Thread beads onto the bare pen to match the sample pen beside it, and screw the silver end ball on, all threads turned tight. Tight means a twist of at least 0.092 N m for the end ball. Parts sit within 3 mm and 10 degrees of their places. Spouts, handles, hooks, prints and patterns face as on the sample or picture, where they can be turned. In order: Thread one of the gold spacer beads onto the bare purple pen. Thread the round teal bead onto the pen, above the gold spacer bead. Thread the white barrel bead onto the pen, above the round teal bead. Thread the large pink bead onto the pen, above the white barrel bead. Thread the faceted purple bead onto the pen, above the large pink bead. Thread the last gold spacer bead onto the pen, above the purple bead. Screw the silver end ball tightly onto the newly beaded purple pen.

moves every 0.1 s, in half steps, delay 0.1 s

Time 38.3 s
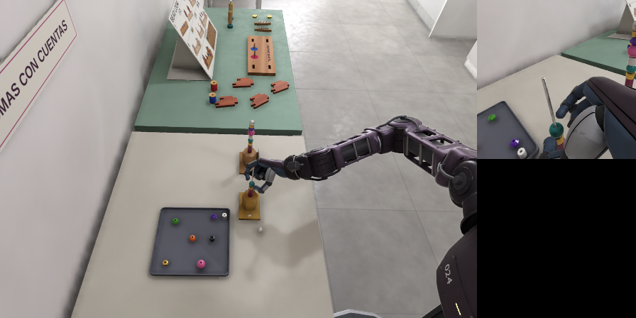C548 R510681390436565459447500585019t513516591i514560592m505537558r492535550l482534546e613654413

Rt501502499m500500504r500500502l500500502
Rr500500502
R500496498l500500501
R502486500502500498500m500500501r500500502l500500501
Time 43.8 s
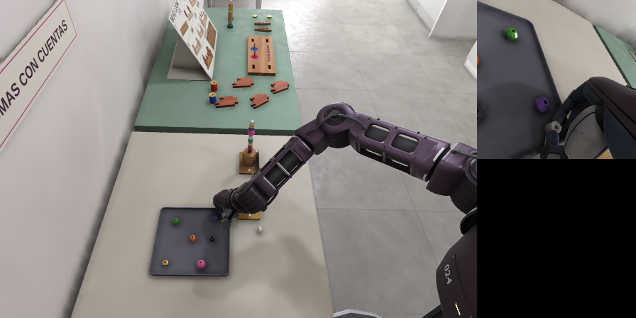C548 R493706380502600497434504575005t514525591i515548592m505537563r492534556l482533550e560631396

R502494498t501504498i501496498r500500497
R502486498500498500500m500500497l501500498
R502474498500494500500t500504499i500496498m500500497r500500498l500500498
R502454498502488500500r500500498l500500498
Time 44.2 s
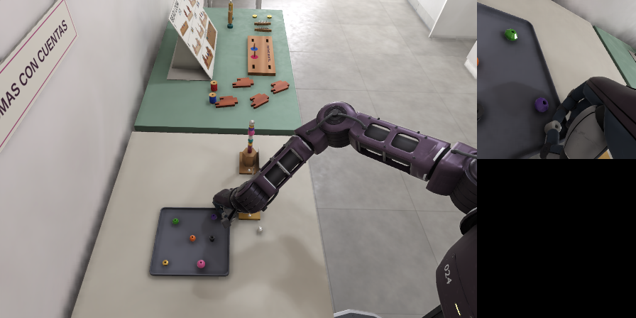C548 R493705380502600497434504575003t515527590i516548591m506537559r492534553l483533548e560630397

R502432498502484500500m500500497r500500498l500500498
R500410498500480500500
R502394498500476500500m500500498r500500498l500501498
R508388500500474500500
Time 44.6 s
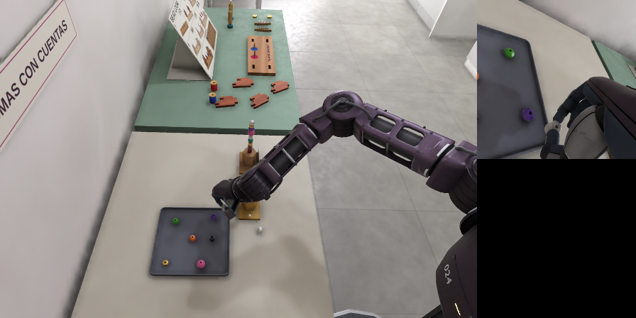C548 R493690380502600498425503566004t514526590i515548591m506537556r492533551l482533546e564621402

R516388504500474500500
R526392512500474500500
R540398521500474498500m500501499r500501499l500501499
R556412529500474498500
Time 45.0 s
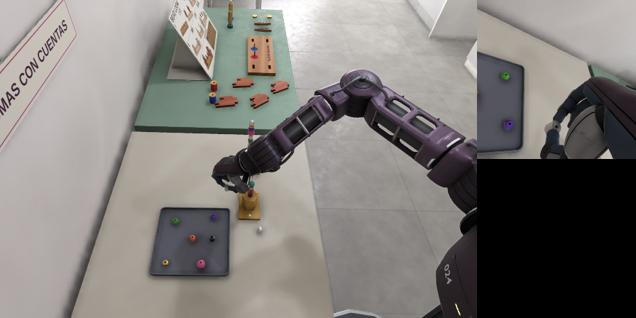C548 R496668382502600499414503552004t514526590i515548591m506537555r492534550l482534544e574612408

R567430535500474500500
R569468535500478500500
R563502533500482500500r500501499
R544520523500486498500
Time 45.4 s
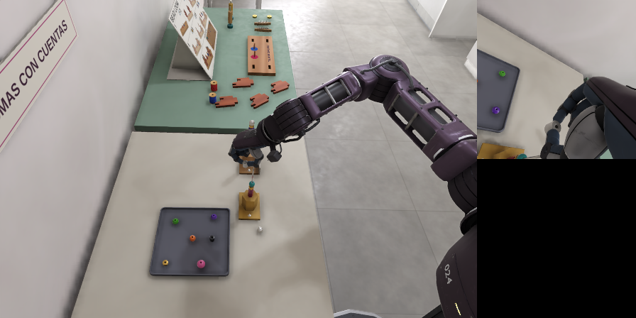C548 R509658389503600499407503537004t514526590i515548591m506538554r492534549l482535544e591612416

R526520512500492498500
hold
R504504498500498500500
hold
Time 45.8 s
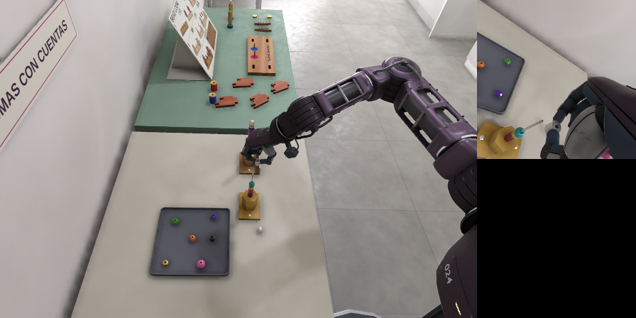C548 R514661392503600499405503532004t514526590i515548591m506538554r492535548l482535543e595613418

hold
R500498498
R498498498
R494498494
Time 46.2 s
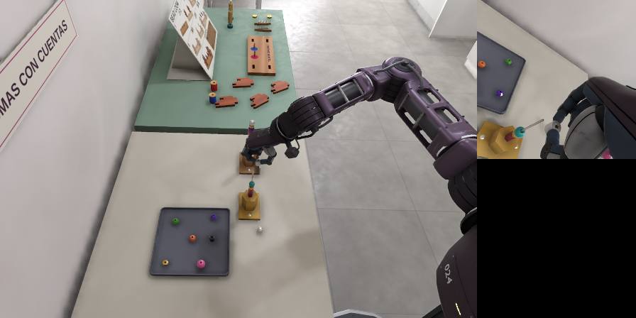C548 R514661392503600499405503531004t514526590i515548591m506538554r492535548l482535543e595613418

R492500492
R490500492e490490496
R492500492
R492502492
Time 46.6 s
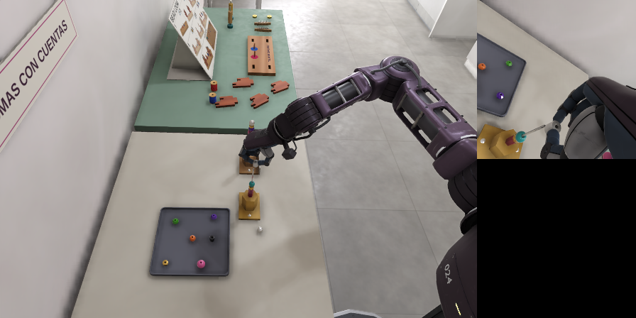C548 R512661391503600499405503531004t514526590i515548591m506538554r492535548l482535543e593612417

R496504494
R498506496
R500506498
R500506498
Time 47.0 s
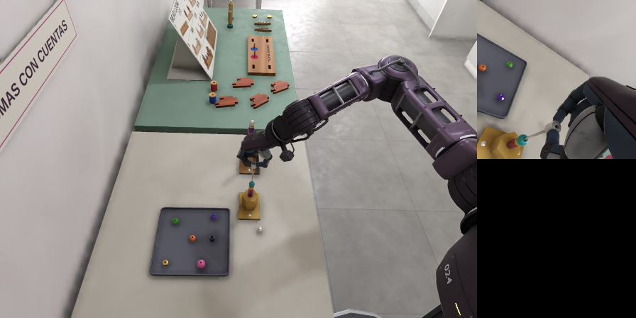C548 R511662391503600499405503531004t514526590i515548591m506538554r492535548l482535543e592612417

R500506498
hold
R502504498
hold
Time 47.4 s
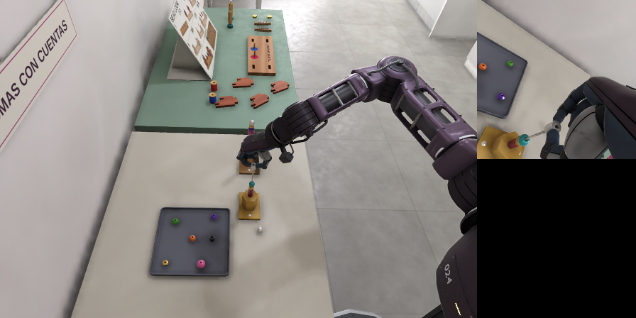C548 R511663391503600499405503531004t514526590i515548591m506538554r492535548l482535543e592613417

hold
hold
R500506498498500500500
R500514498494500502500
R500530498490500504500
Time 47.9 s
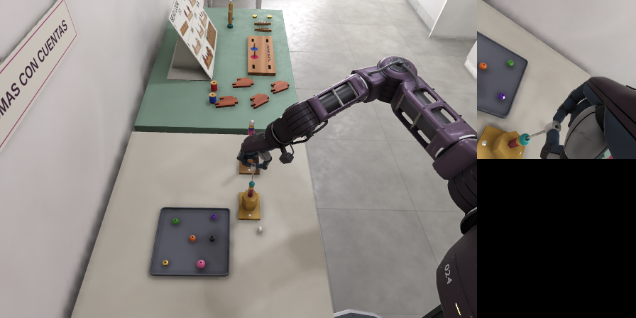C548 R511664391503600498405504531004t514526590i515548591m506538554r492535548l482535543e592613417

R500542498486500504500
R500550498484502504500
R500548498486502506500
R500538498488500506500
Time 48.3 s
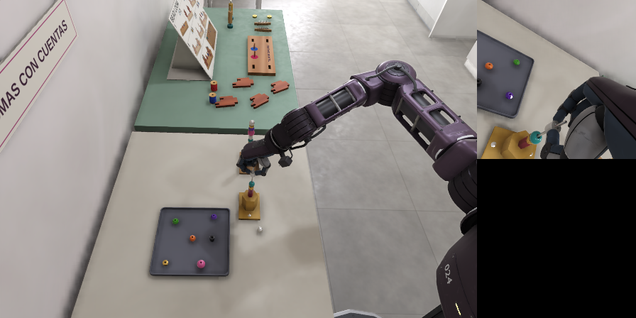C548 R511673390500599488405504532004t514526590i515548591m506538554r492535548l482535543e594617418

R502524496492500504500
R502512496
hold
R500500498
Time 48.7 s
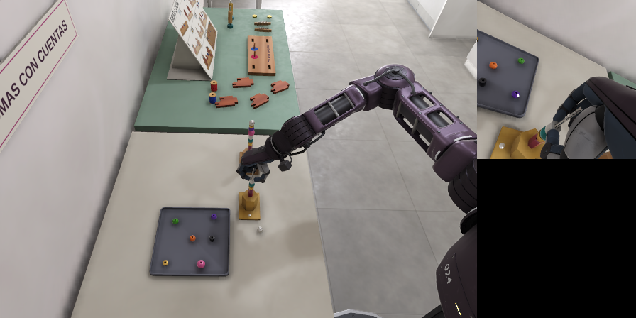C548 R511678390498599484405503532004t514526590i515548591m506538554r492535548l482535543e594619418

hold
hold
Rt500502500i500497499
Rt500501500i500499500
Rt500498500i500502500
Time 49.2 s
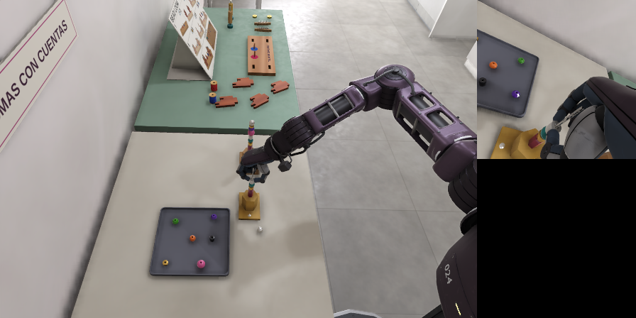C548 R511678390498599484405503532004t514526590i515548592m506538554r492535548l482535543e594619418

Rt500496500i500505500
Rt499490500i498513500m500499502r500500502l500500501
Rt499490500i498513500m500499504r500500503l500499503
Rt500494500m500500505r500499503
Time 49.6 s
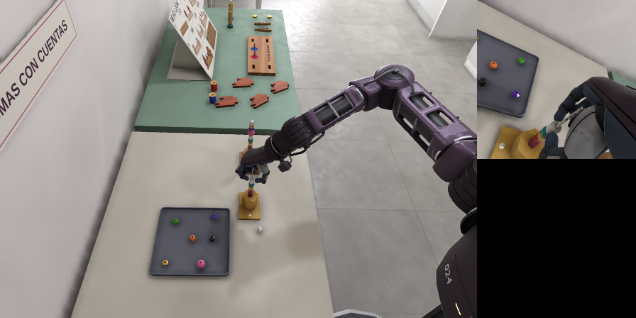C548 R511678390498599484405503532016t514519590i514557592m506537555r492535549l482535544e594619418

Rm500500505r500498503l501498503
Rm500500504r500498503l501499503
hold
Rm500500502r500500502
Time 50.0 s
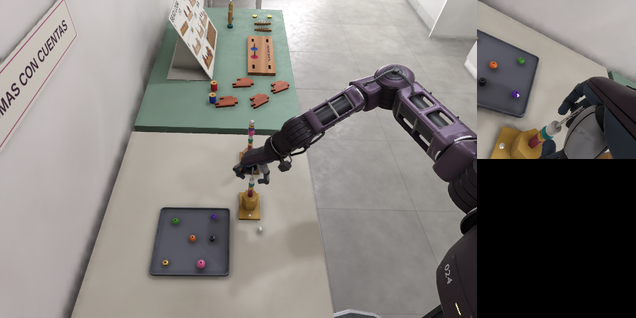C548 R511678390498599484405503532022t514515590i513563592m506537561r492533553l482533548e594619418

Rl500500501
R500492498l500500501
R502480500498500500500r500500501l500500501
R502458500494500502500
R502434502490500504500
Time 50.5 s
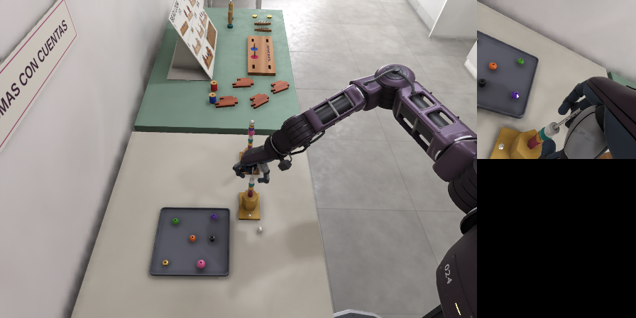C548 R511675390498599483405504532022t514515590i513563592m506537562r492533555l482533550e595618418

R494432488488500504500
R479452464486500504500
R463490435486500506500
R451528419484502506500e440502481
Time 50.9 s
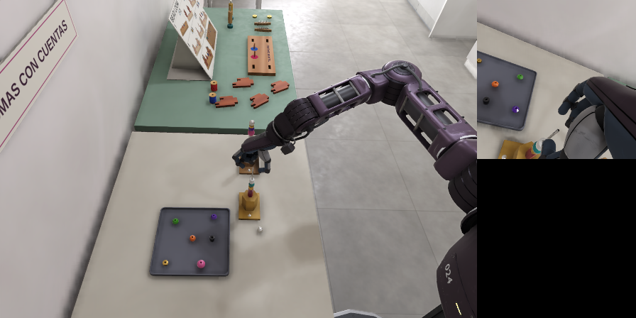C548 R508664386495597474405504531022t514515590i513563592m506537562r492533555l482533550e593616417

R447552411484502506500e430512475
R445562411482500506500e428520471
R447566411482500506500
R451570415482502506500
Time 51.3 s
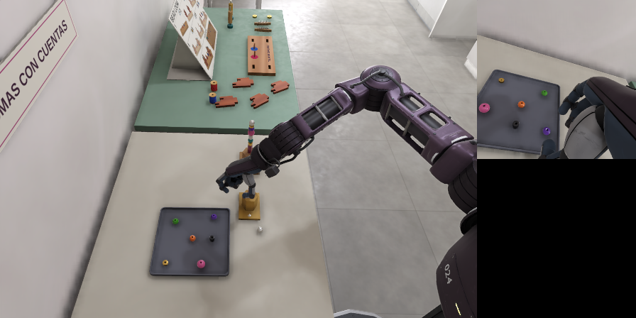C548 R498674369492593463405504531022t514515590i513563592m506537562r492533555l482533550e578619411

R453576417484502506500
R453578421484502508500
R457576427484502508500
R461572433484502506500
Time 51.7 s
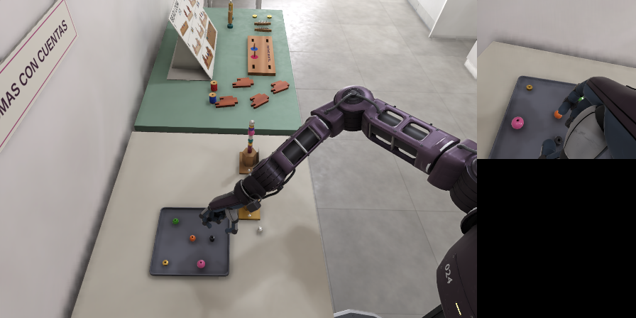C548 R488689352488587453405504532022t514515590i513563592m506537562r492533555l482533550e566631402

R471558448488500506500
R479540464492500504500
R490522480
hold
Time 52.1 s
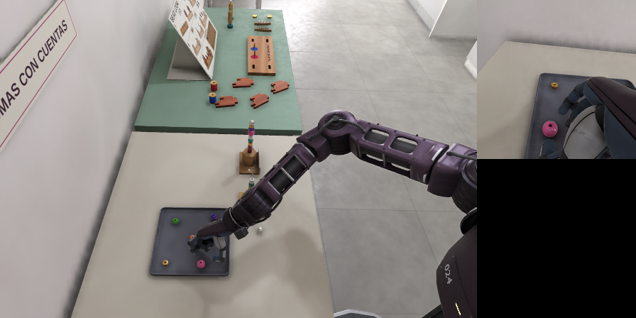C548 R482700343486583446405504531022t514515590i513563592m506537562r492533555l482533550e561639396

R500500496500500502500
hold
hold
R494506500
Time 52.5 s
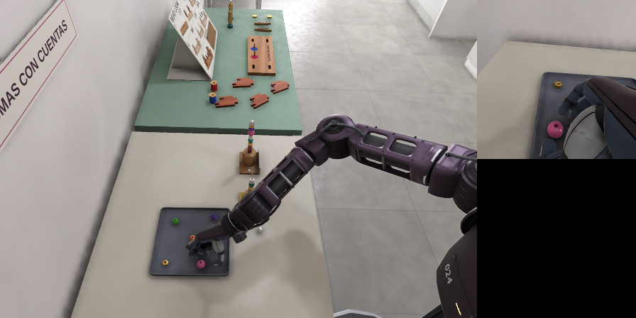C548 R482700342485583446405504532022t514515590i513563592m506537562r492533555l482533550e561640395

R488514500
R486520500
R486522500
R492520500
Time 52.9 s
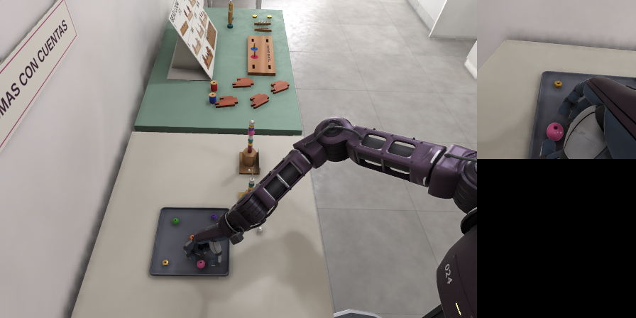C548 R479703342485583446405504531022t514515590i513563592m506537562r492533555l482533550e560641393

R496516498
R500508498
R500502498
hold
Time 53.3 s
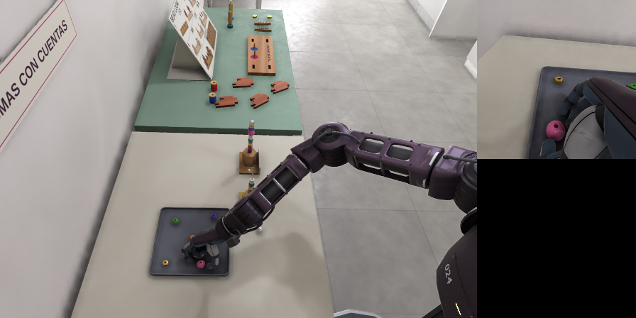C548 R478706343485583446405504532022t514515590i513563592m506537562r492533555l482533550e559643392

hold
R504500498500502500500t500505500i501495500
hold
Ri501495500
R502498498t500502500i500495500
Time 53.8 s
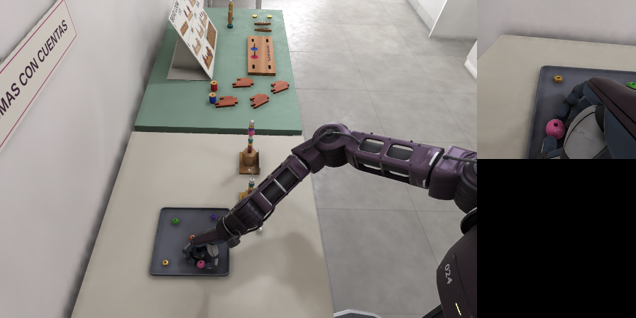C548 R478706343485583446405504532015t514520590i514558592m506537562r492533555l482533550e559643392

Rt500502500i500495500
Rt500502500i500495500
Rt501503500i501495500
Rt501503500i501495500
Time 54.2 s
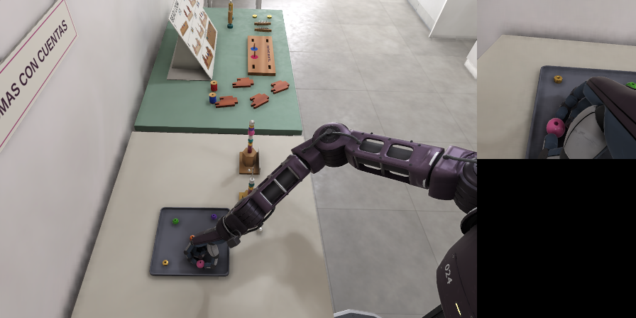C548 R478706343485583446405504532010t514522591i515553592m506537562r492533555l482533550e559643392

Rt500501500i500499500
Rt499502499i500498498m500500499r499501500
R502498498t500503498i501496497m500500497r500500498l500500498
R502494498i501496498
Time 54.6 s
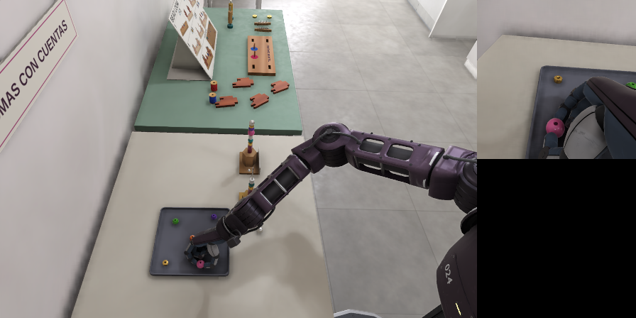C548 R478706343485583446405504532008t514524590i515552591m506537561r492534555l482533549e559643392

R504484500t501504498i501495498m500500497r500500497
R506472506t500503499m500500497l501500498
R514450516r500500498
R522430528m500500497r500500498l501500498e519446540
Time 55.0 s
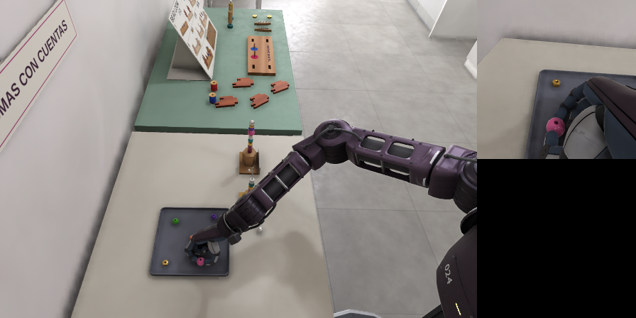C548 R479701344485583446405504532008t515524590i515552592m506537558r492533552l483533547e561640395

R531416544
R539412557
R547412567500498500500m500500498r500501498l500501499
R549416571
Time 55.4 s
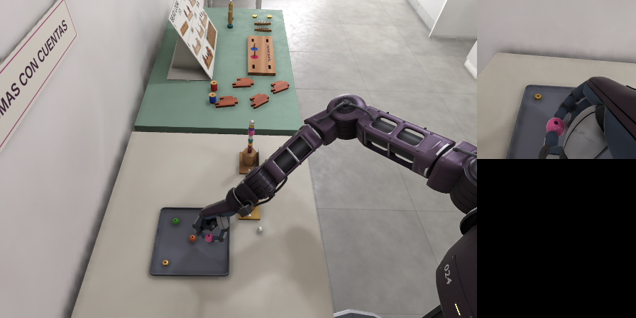C548 R486684355484583446405503532008t515524590i515552592m506537555r492533550l483533545e570627406

R551420573
R551422573
R551424573r499501499l500501499
R551424575
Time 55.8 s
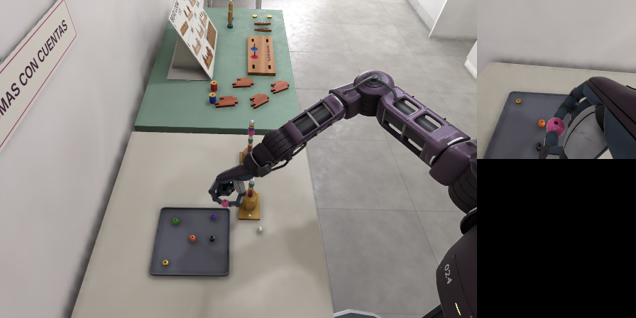C548 R496669370485583446405503532008t515524590i515552592m506537554r492534549l482534545e585619415

R553428577
R553440579
R551472575
R545504567
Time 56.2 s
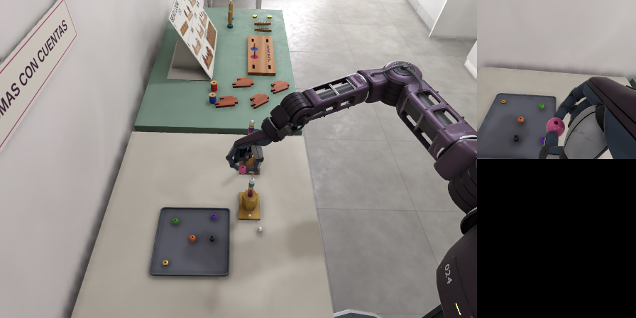C548 R507657386485583446405503532008t515524590i515552592m506537554r491535548l482535544e601617419

R531520546
R518518528
R508512512
hold
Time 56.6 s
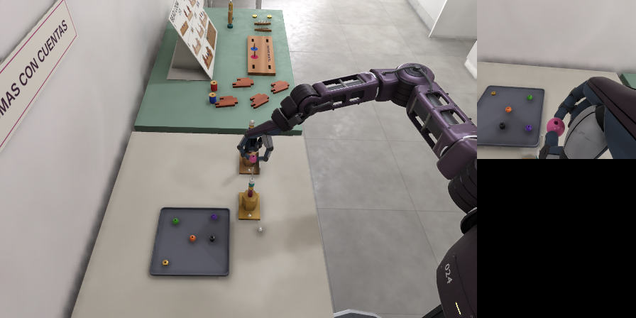C548 R511661394485583446405504532008t515524590i515552592m506537554r491535548l482535544e606619420

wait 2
R500498494
R500498490
R500498488
R500500486
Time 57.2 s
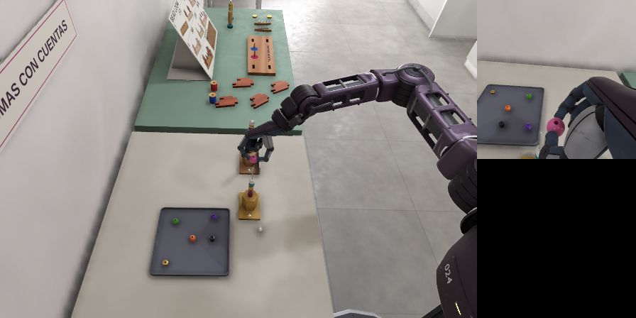C548 R511661393485583446405504532008t515524590i515552592m506537554r491535548l482535544e606619420

R500500486
R500500486
R500500486
R500500486
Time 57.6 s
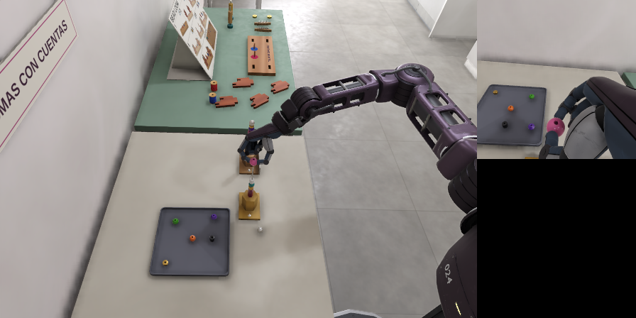C548 R511661391485583446405504532008t515524590i515552592m506537554r491535548l482535544e606619420

R500502488
R500506492
R500508496
R500506498
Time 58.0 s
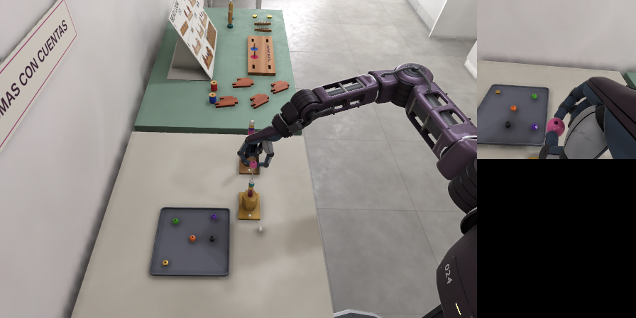C548 R511662389485583446405504532008t515524590i515552592m506537554r491535548l482535544e605619420

R500506498
hold
R502504498
hold
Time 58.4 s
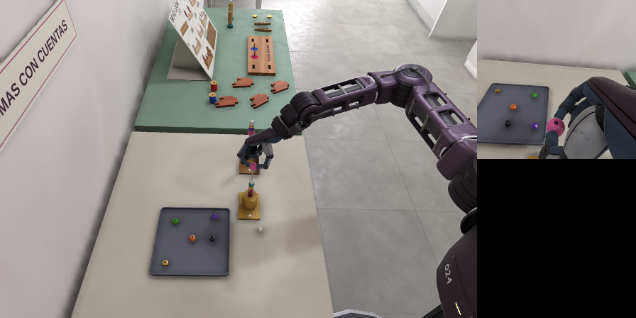C548 R511663389485583446405504532008t515524590i515552592m506537554r491535548l482535544e605619420

hold
hold
R500508496
R500520498
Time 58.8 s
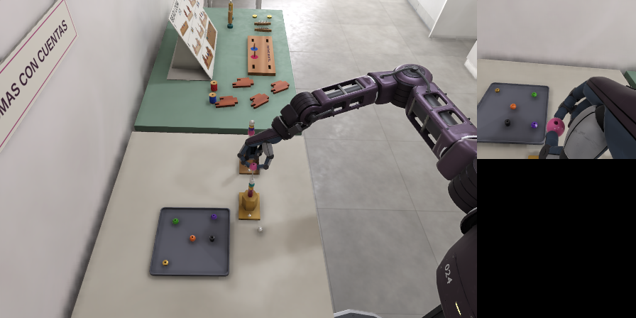C548 R511664389485583446405504532008t515524590i515552592m506537554r491535548l482535544e605619420

R500536498
R498546498
R498542498
R500530498e492500500
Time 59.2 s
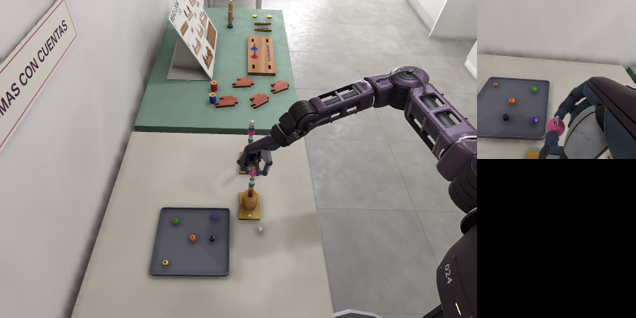C548 R511672389485583446405504532008t515524590i515552592m506537554r491535548l482535544e604621420

R502514498
hold
hold
hold
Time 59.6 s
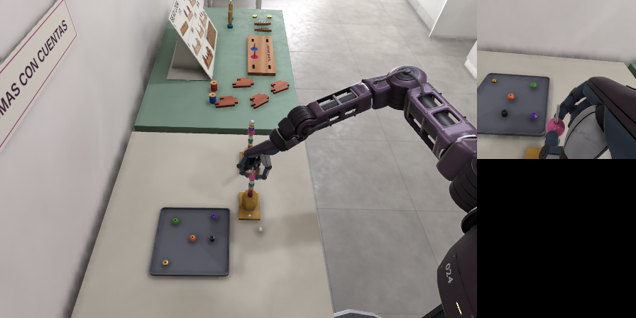C548 R511674389485583446405504532008t515524590i515552592m506537554r491535548l482535544e603621420

hold
Rt500502499i500497499
Rt500501500i500499500
Rt500498500i500502500
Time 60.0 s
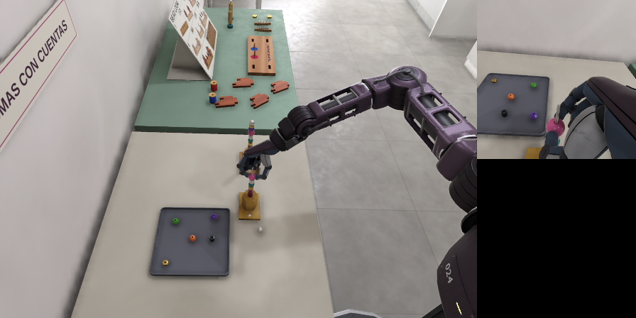C548 R511674389485583446405504532008t515524590i515552592m506537554r491535548l482535544e603621420

Rt500495500i500504499
R500500498t499491500i499510499m500500502r500500501l500500501
Rm500500505r500500503l500498502
Rt499497500r500499503l500498503
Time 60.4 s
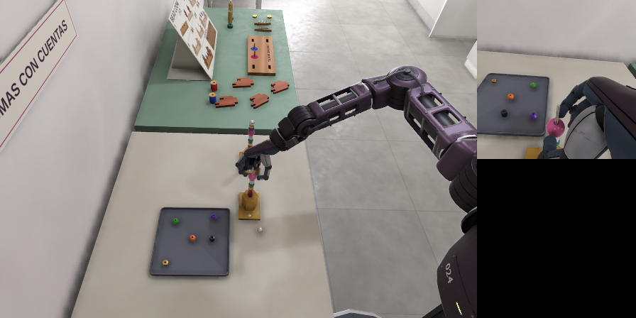C548 R511674389485583446405504532020t514516591i514561591m506537556r491535549l482534545e603621420

Ri500501500m500500505l500499502
Rm500500504r500500502
Rr500500502l501500501
R500494498502500500500l501500501
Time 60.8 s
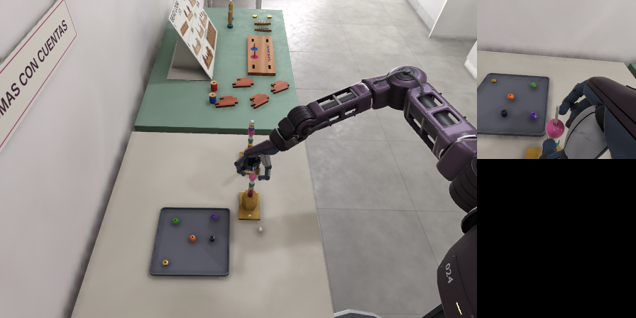C548 R511674389485583446405504532021t513516590i514562591m506537562r491534552l482533547e603621420

R500484498504500498500r500500502l501500501
R500466496508502498500l500500501
R502444498514506496500r500500502l500500501
R488442490520510494500l500500501
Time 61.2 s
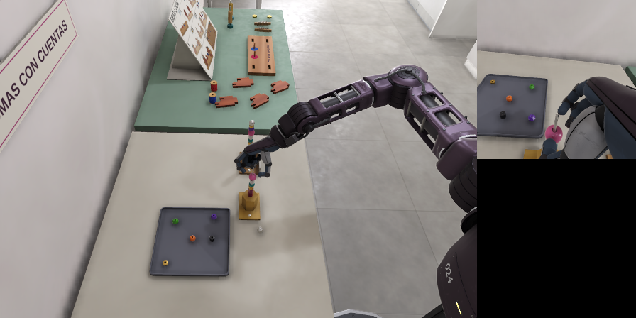C548 R511668389485586451406503534021t513516590i514562591m506537562r492534554l482533548e604619420

R462470473524512492500l500500501
R435508457526512490500l500500501e408480477
R421542451528512490500
R421562451528512490500
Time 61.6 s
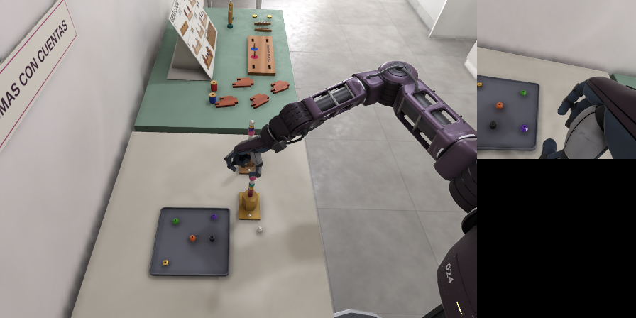C548 R500668384487594468409502542021t513516590i514562591m506537562r492534555l482533550e588616416

R431578453528512490500
R445590459530514492500
R460600469530514492500
R474602480528512492500
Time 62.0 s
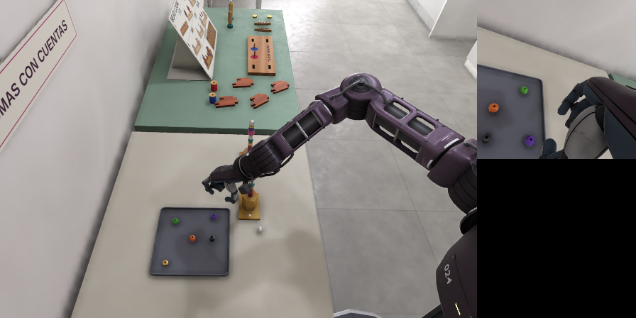C548 R488685377492599488413499550021t513516590i514562591m506537562r492534555l482533550e567621404

R488592488524510492500
R498574492518508494500
R502550496512506496500e476522474
R502528496508504498500
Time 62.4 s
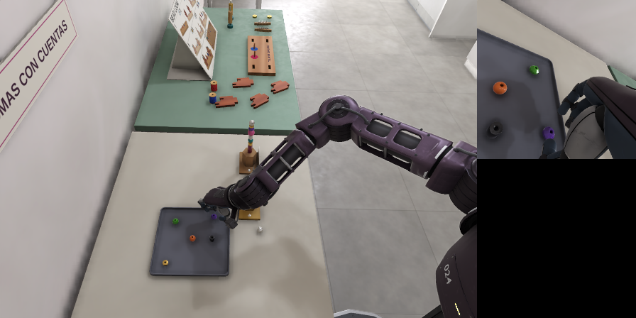C548 R486701375496600501416496554021t513516590i514562591m506537562r492534555l482533550e559628396

R502510498
hold
hold
R498504506t500501500
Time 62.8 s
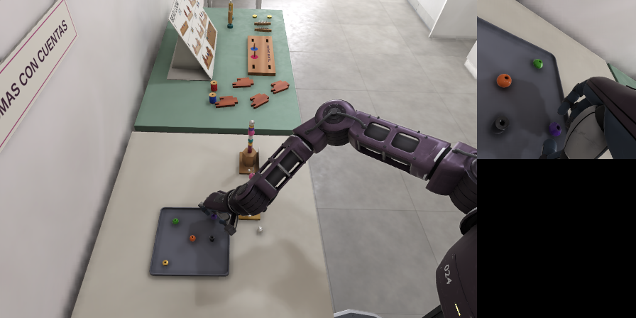C548 R486702375496600503417495555021t513516590i514562591m506537562r492534555l482533550e558628395

R496510514t500503499i500497499
R494516520t500501500i499500500
R494518518t500503500i500498500
R496516512t500499500i500500501
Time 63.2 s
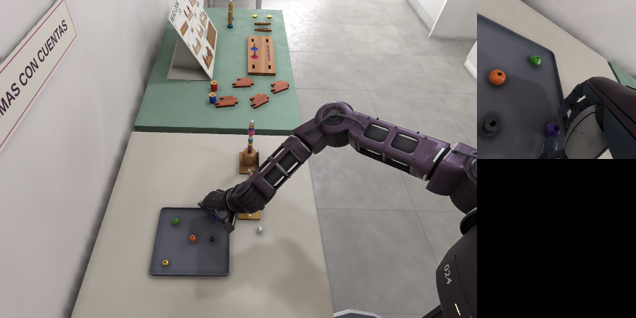C548 R485705379496600503417495555018t513518590i514561591m506537562r492534555l482533550e558630395

R498514506t500502500i500497500m500500499
Rt500499500i500500501m499500500
Ri500501500
Rm500500501
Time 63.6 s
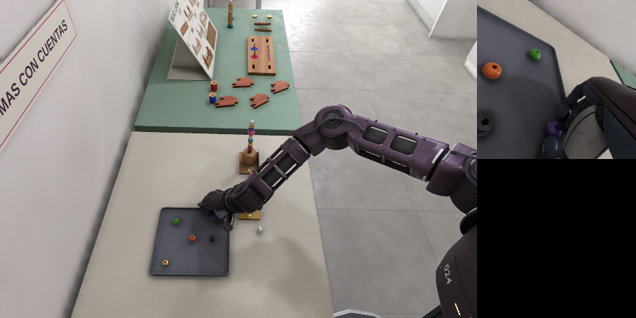C548 R485707380496600503417495555018t513518590i514561591m505537562r492534555l482533550e558631395

hold
R502500498
Rt501505500i501495500
R504500496
Ri501495500
Ri500495500
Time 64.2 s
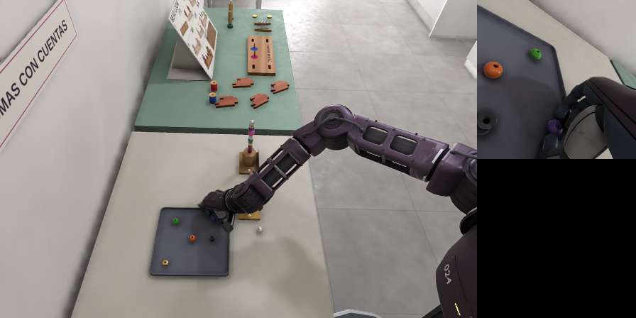C548 R485708380496600503417495555012t514522590i515556591m505537562r492534555l482533550e558632395

Rt500501500i500495500
Rt500502500i500495500
Rt500503500i500495500
Rt500504500i500497500
